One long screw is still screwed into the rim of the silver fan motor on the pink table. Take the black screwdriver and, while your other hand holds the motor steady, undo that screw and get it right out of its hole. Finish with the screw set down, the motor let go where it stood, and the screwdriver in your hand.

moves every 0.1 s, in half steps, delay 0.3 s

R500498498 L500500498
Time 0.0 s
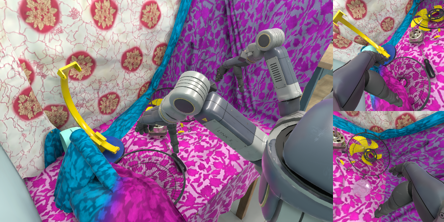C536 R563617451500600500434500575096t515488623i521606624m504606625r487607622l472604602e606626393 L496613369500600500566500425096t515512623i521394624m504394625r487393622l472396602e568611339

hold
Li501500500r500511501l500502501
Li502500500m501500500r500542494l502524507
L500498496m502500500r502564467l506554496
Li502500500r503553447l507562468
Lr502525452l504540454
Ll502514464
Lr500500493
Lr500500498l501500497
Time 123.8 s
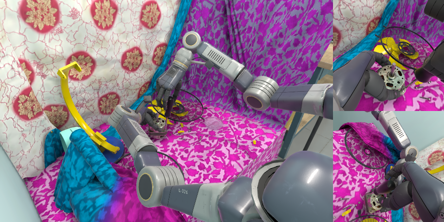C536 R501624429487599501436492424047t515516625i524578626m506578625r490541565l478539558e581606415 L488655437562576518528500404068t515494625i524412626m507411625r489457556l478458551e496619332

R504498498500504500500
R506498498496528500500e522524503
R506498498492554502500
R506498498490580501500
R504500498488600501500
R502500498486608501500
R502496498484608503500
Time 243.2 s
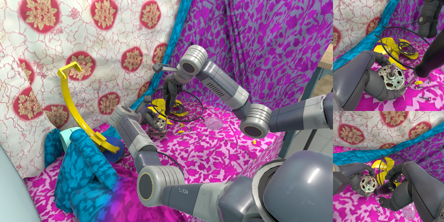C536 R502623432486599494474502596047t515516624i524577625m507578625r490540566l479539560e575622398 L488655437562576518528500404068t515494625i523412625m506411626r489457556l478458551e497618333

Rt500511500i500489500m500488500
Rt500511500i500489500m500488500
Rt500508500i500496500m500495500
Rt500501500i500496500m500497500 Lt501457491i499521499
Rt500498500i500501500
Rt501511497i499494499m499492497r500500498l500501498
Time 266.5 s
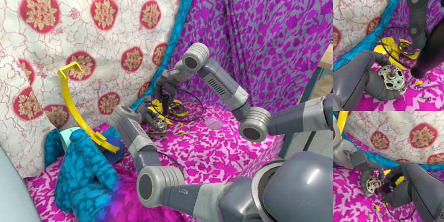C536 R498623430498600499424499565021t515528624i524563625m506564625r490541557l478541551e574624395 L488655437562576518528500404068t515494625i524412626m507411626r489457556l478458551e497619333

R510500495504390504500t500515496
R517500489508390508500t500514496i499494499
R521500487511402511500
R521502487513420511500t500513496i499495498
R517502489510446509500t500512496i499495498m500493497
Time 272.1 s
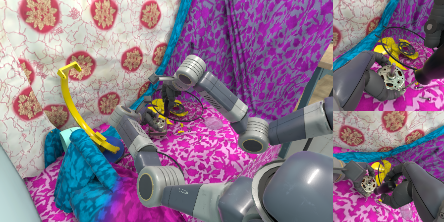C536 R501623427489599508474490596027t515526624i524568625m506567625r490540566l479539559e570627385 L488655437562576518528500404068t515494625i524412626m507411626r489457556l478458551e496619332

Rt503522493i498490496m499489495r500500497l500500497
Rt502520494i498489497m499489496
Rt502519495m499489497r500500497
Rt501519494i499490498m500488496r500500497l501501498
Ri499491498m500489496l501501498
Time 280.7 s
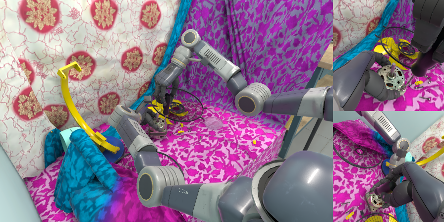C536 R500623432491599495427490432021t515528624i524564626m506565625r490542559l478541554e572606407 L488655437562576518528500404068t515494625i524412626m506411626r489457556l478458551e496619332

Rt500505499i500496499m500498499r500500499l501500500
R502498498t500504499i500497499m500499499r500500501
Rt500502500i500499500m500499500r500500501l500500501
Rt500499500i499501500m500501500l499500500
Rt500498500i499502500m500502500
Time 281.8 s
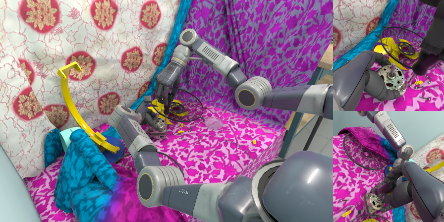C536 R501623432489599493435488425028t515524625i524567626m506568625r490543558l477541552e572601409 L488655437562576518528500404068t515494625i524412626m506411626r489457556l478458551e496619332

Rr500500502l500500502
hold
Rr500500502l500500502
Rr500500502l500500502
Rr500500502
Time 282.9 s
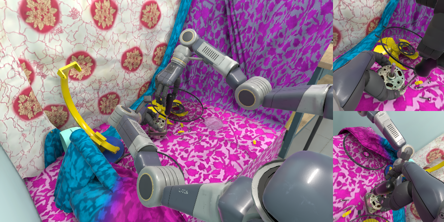C536 R501623432489599493435488425047t515515625i523577625m506578625r490541565l478540559e572601409 L488655437562576518528500404068t515494625i523412626m506411626r489457556l478458551e496619332

R502500498488598493500l500500501e512580455
R500498496488606493500
R502498496488608493500
R502498498486608495500
R500498498486608495500
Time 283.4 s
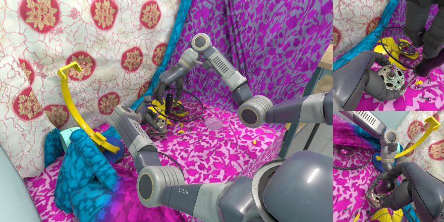C536 R501623432489599493404488474047t515515625i523577625m506578625r490541566l479539559e575619402 L488655437562576518528500404068t515494625i523412626m506411626r489457556l478458551e496619332

R500498498486608493500
R500496498486604491500
R500496498490588493500
R500498498492568494500
R502498498496538496500
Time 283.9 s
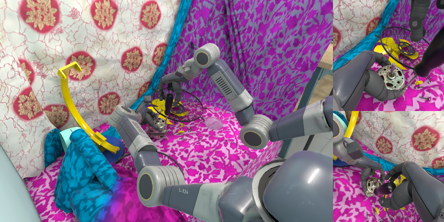C536 R501623432488599492429497570047t515515625i523577625m506578625r490541566l479539560e574628390 L488655437562576518528500404068t515494625i523412626m506411626r489457556l478458551e497619333

hold
R502500498500502500500
hold
hold
R506498498500500502500
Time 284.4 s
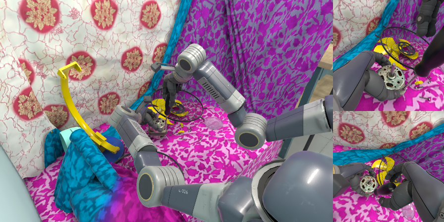C536 R501623432488599493473503596047t515515625i523577625m506578625r490541566l479539560e568623386 L488655437562576518528500404068t515494625i523412626m506411626r489457556l478458551e497619333

R508498498500500504500
R506500498
Lt502457491
hold
hold
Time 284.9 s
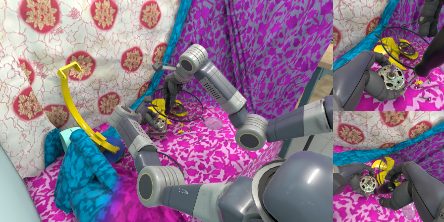C536 R502623432486599493474503596047t515515625i523577625m506578625r490541566l479539560e568624386 L488655437562576518528500404068t515494625i523412626m506411626r489457556l478458551e497619333

Rt500509500i500491500m500492500
Rt500513500i500488500m500489500
Rt500512500i500488500m500488500
Rt500505500i500494500m500495500
Ri500499500
Rt501507498i500496499m500498499l500500499
Rt501516496i499492498m500493498r500500497l500500497
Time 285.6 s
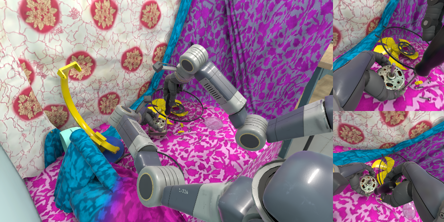C536 R502623432486599493474503596024t515527625i524566626m506567625r490541566l479539560e569624386 L488655437562576518528500404068t515494625i523412626m506411626r489457556l478458551e497619333

Rt502520494i499489497m500490497
Rt501517494i499491497m500490496l501500497
Rt501515496i499493498m500490497r500500497l501501498
Rt501512497i499495499m500492498l501501498
Rt501511497i499496499m500493498r500500497l500500498
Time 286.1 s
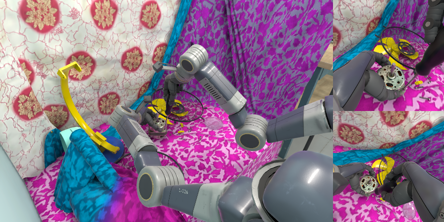C536 R502623432486599493474503596018t515530624i524562625m506566625r490541563l479540557e569624386 L488655437562576518528500404068t515494625i523412626m506411626r489457556l478458551e497619333

Rt501509498i499497499m500494498r500500497l500500498
R496498496504484496500t500505499i499498500m500496499l500500498
R484496491511458491500t500503499i500499500m500497499r499501498l500501498
R479496489513432487500t500503499r499501500l500501500
R481498489513408487500t500502499i500500499m500498499r500501501l500500501
R484500491511396491500i500501500r500500503l500499502
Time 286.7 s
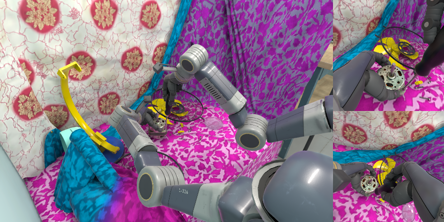C536 R501623432489599494465501594020t515529624i524562625m506566626r490541559l479540553e569624386 L488655437562576518528500404068t515494625i523412626m506411626r489457556l478458551e497619333

R492500494506392496500l501499502
R498498496502392498500t499506499i499498500m500496499
R504498498502392502500t500510498i499495499m500494498r500501499l501500499
R510500495504392506500t500511497r500501497l500501498
R517500491508392508500t500510498
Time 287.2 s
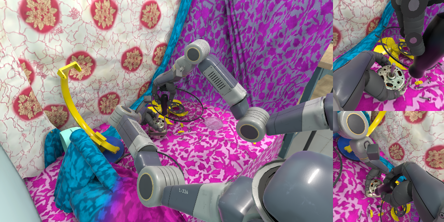C536 R497622430501600500404501529021t516528624i524563625m506566625r490541561l479540555e571622393 L488655437562576518528500404068t515494625i523412626m506411626r489457556l478458551e497619333

R519500489511400511500t500508498m500495498r500501497l500501498
R521500489513418511500t499507499i500497499l500501498
R517500491510446509500t499506499i500498499m500496499
R508500494504478504500t499505499
Rt499504499i499500500m500497499r500499501l501499501
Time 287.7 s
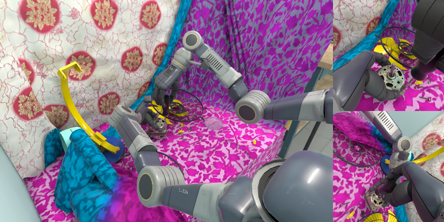C536 R500622428492600505423497436020t516529624i524562625m507566625r490542558l478541553e572612403 L488655437562576518528500404068t515494625i523412626m506411626r489457556l478458551e497619332

Rt500503499r500499502l501499502
Rm500497499r500499503l501499503
Rt500501500i500499500m500499500r500500501l500500501
Rt500501500m500500501r500501498l500500499
Rt500499500i501501500m500502500r500500498
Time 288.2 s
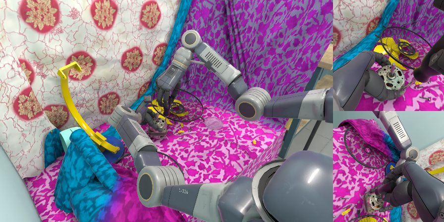C536 R501623427488599507435497424021t515528624i523562625m507566625r490542558l479541553e572610405 L488655437562576518528500404068t515494625i523412626m506411626r489457556l478458551e497619332

Rt500498500i500503500m500503500r500500498
Rt500496500i500505500m500504499r500500499l500501499
Rt500492500i500510500m500507500r500500502l500500501
Rt500490500i500512500m500509500r500498503l500500503
Ri500510500r500499506
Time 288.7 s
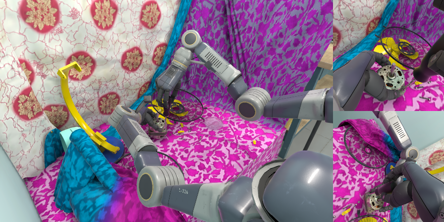C536 R501623427488599507434497425024t515527625i524564625m507568626r490542557l479541552e572610405 L488655437562576518528500404068t515494625i523412626m506411626r489457556l478458551e497619332

Rl500500503
Rr500500504
Rl500500502
Rr500500502
Rr500500502l501498503
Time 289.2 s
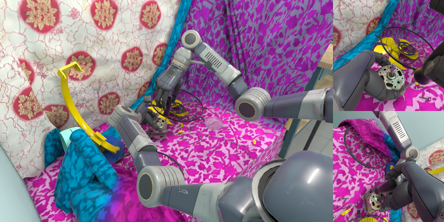C536 R501623427488599507434497425046t515517625i524577625m507578626r490541563l478541556e572610405 L488655437562576518528500404068t515494625i523412626m506411626r489457556l478458551e497619332

hold
Rl500499501
Rl500500501
hold
R504498498500514500500
R506498496496540502500
R504500496492568506500
R502500496490590507500e515572453
R502498496490602507500
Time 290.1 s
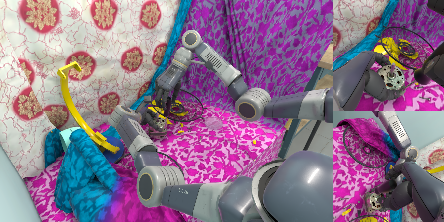C536 R501623427489599507431497427047t515516625i524577625m507578626r491540566l479539560e572611404 L488655437562576518528500404068t515494625i523412626m506411626r489457556l478458551e497619332

R502498498488606507500
R502498498487608509500
R500498498487608509500
R500498496487606509500
R500498498488606507500
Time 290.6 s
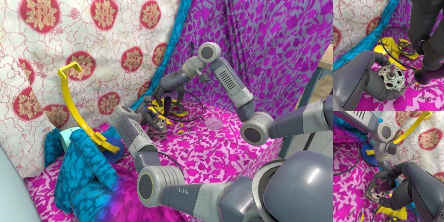C536 R502623427489599507401488504047t515516625i524577625m507578626r491540566l479539560e576628392 L488655437562576518528500404068t515494625i523412626m506411626r489457556l478458551e497619332

R500500498488598507500
R500498498492580506500
R500498498494554504500
R500498498498524502500
R502500498
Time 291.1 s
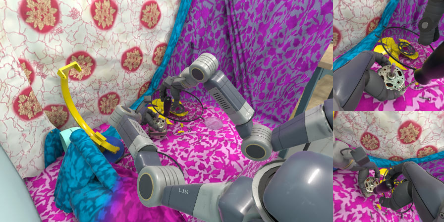C536 R502623427487599507452488587047t515516625i524577625m507578626r491540566l479539560e572631381 L488655437562576518528500404068t515494625i523412626m506411626r489457556l478458551e497618333

R502500498500500498500
hold
hold
R496498498500500496500
R492498498500500494500
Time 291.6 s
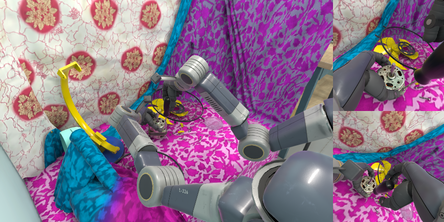C536 R502623427487599508475489596047t515516625i524577625m507578626r491540566l479539560e569629379 L488655437562576518528500404068t515494625i523412626m506411626r489457556l478458551e497619333

R496498498500500496500
R500498500
hold
hold
Rt500505500i500496500m500495500
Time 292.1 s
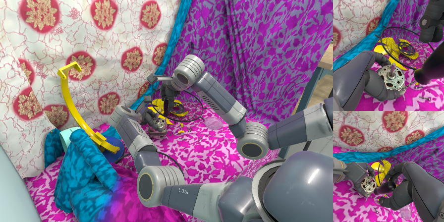C536 R500622427490599508474490596047t515516625i524577625m507578626r491540566l479539560e567627379 L488655437562576518528500404068t515494625i523412626m506411626r489457556l478458551e497618333

Rt500512500i500488500m500487500
Rt500512500i500488500
Rt500505499i500498499m500497499
Rt502517496i499492498m499492497r500500498l500500498
Rt503526491i498487496m499488495r500500497
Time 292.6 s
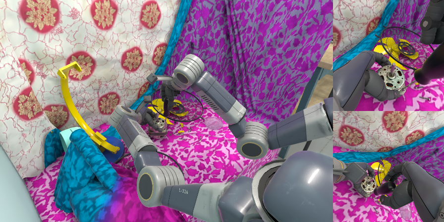C536 R500622427490599508474490596032t515523625i524570626m507570626r491540566l479539560e567627379 L488655437562576518528500404068t515494625i523412626m506411626r489457556l478458551e497618333

Rt503529489i498484496m499485494l501500497
R502498498t502528489m500484494r500500497
Rt502525490i499488496m500485494r499500497l501501497
Rt501522492i499490497m500487495
Rt501518494i499492498m499489496r500500497l500500498
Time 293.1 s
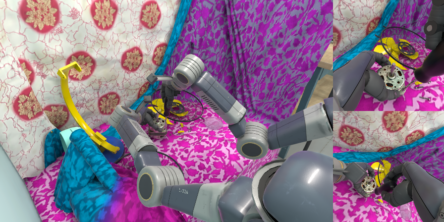C536 R500622427490599508474490596019t516531623i523564625m506566625r491540563l479539557e567627379 L488655437562576518528500404068t515494625i523412626m506411626r489457556l478458551e497618333

R500498500498496498500t500514496i498495499m499492497r500501497l500500498
R494498504496472492500t500512497i498496499l500500498
R489498509497444488500t500510497i499497499m500493498r500501497l500501498
R487500511497418486500t499509497l500501498
R489500511495400488500r500501498
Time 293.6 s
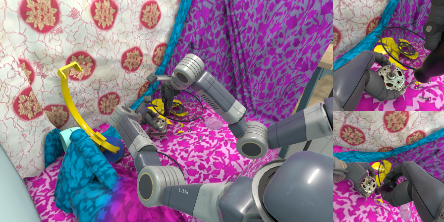C536 R500622427492599506470491595019t516531624i524564625m506566625r490541559l479540554e567626379 L488655437562576518528500404068t515494625i523412625m506411626r489457556l478458551e497619333

R494500508496394492500t499510497l500501499
R498500504498392498500t500513496i499496499m500492497r499501499
R502500500500392500500t500514496i499495499r499501499
R508500498500392504500
R514500499502390508500t500514496m500491497
